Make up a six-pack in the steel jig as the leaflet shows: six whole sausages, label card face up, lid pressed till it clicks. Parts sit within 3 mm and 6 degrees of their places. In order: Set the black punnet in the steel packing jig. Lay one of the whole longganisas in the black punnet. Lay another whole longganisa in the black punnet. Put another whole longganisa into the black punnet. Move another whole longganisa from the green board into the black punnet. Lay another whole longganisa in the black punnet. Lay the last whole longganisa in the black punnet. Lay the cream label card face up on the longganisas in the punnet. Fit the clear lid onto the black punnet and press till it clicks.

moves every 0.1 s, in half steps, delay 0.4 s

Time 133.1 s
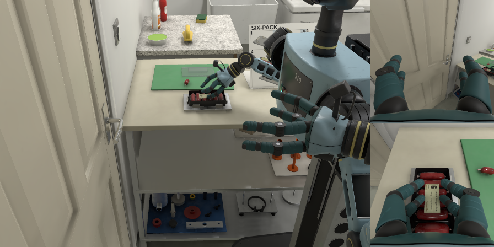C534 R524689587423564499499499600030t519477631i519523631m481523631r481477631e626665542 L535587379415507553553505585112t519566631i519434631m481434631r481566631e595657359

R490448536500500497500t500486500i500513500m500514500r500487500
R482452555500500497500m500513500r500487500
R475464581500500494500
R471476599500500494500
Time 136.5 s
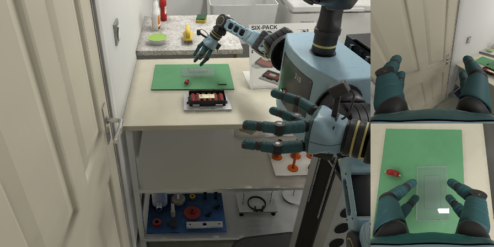C534 R517685660443582499498500600057t519463631i519536631m481536631r481464631e584639593 L535586380415507553553505585112t519566631i519434631m481434631r481566631e595657359

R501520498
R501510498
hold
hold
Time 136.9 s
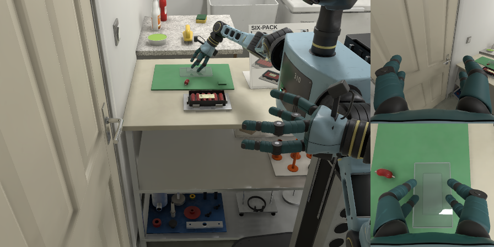C534 R515693660443582498497500600057t519463631i519536631m481536631r481464631e580640593 L535586380415507553553505584112t519566631i519434631m481434631r481566631e595657359

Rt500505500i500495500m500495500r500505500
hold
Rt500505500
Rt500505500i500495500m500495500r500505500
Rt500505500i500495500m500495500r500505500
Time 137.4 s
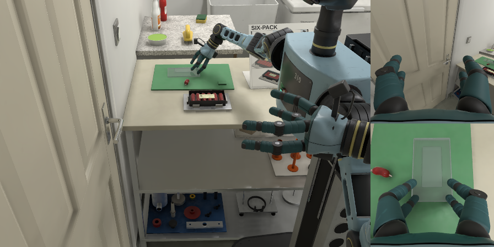C534 R515695660443582499498500600057t519463631i519536631m481536631r481464631e579641593 L535586380415507553553505585112t519566631i519434631m481434631r481566631e595657359

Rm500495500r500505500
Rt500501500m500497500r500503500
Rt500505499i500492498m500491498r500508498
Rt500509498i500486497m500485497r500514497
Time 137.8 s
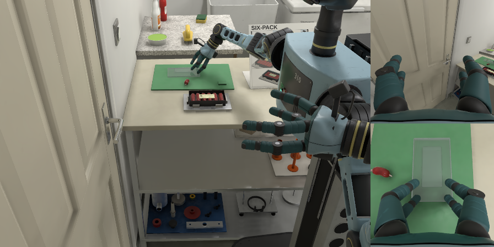C534 R515695660443582499498500600045t519470631i519531631m481532631r481468631e579641593 L535586380415507553553505585112t519566631i519434631m481434631r481566631e595657359

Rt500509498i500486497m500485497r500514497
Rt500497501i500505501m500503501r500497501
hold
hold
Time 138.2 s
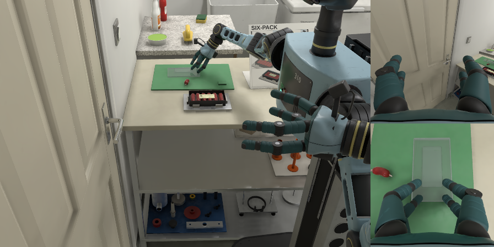C534 R515695660443582499498500600031t519476630i519523630m481524630r481476630e579641593 L535586380415507553553505585112t519566631i519434631m481434631r481566631e595657359

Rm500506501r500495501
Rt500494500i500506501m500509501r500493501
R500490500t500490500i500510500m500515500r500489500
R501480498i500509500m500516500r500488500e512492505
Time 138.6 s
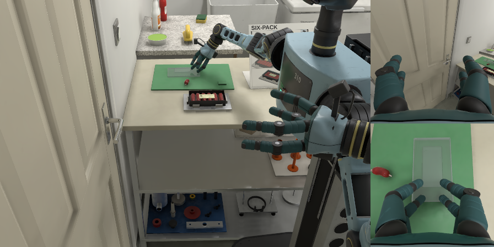C534 R515695660443582499498500600035t519474631i519525631m481525631r481475631e579641593 L535586380415507553553505585112t519566631i519434631m481434631r481566631e595657359

R500460497500500503500m500509500r500492500e520488507
R497444495500498503500m500501500r500497500
R483436483499494507500m500497500
R465438470499490510500
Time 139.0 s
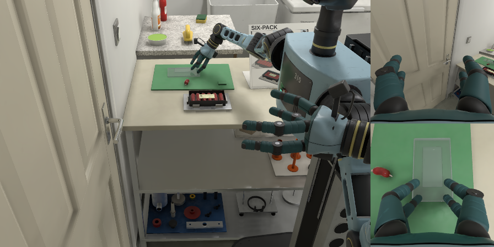C534 R515694660443582499498500600052t519465631i519533631m481537631r481466631e580640593 L535586380415507553553505585112t519566631i519434631m481434631r481566631e595657359

R444450452497486516500
R427460440497482521500
R417474431496478526500
R412486427495476527500
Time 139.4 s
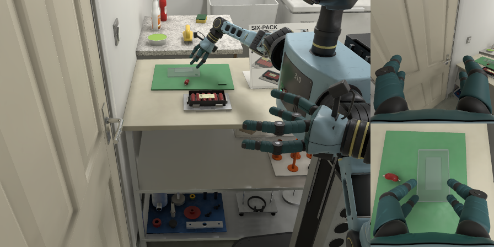C534 R512684658441580497495500600056t519464631i519536631m481538631r481463631e583639593 L535586380415507553553505585112t519566631i519434631m481434631r481566631e595657359

R411502426494476526500
R412512427494478526500
R427516438495480522500
R444516452496484517500
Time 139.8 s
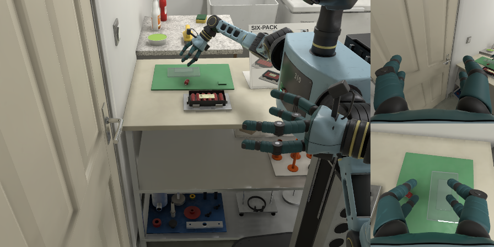C534 R500679649433573490485500599056t519464631i519536631m481537631r481463631e582641593 L535586380415507553553505585112t519566631i519434631m481434631r481566631e595657359

R469510471
R486504485498496506500
R498500496
hold
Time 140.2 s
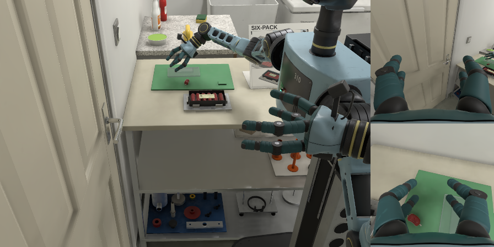C534 R485680637425563479473500596056t519464631i519536631m481537631r481463631e576645590 L535586380415507553553505585112t519566631i519434631m481434631r481566631e595657359

hold
B501500499
B508501490
B520502474
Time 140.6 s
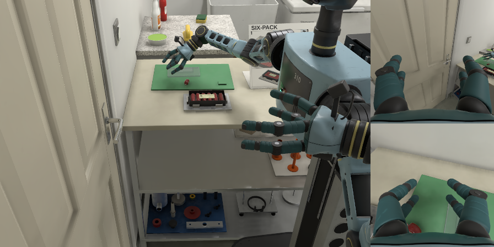C534 R482682635424560476470500595056t519464631i519536631m481537631r481463631e573646589 L535586380415507553553505585112t519566631i519434631m481434631r481566631e595657359

B533503456
B543504443
B548504437
B548504438
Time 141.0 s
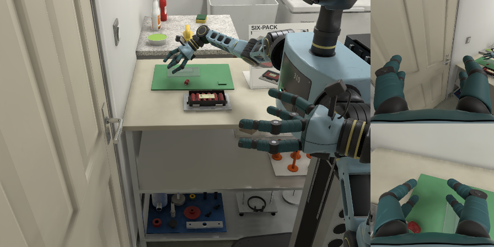C534 R484681637423560477472500596056t519464631i519536631m481537631r481463631e573646589 L532586381416507554555505583112t519566631i519434631m481434631r481566631e593657359

B541504446
B530503460
B516501478
hold
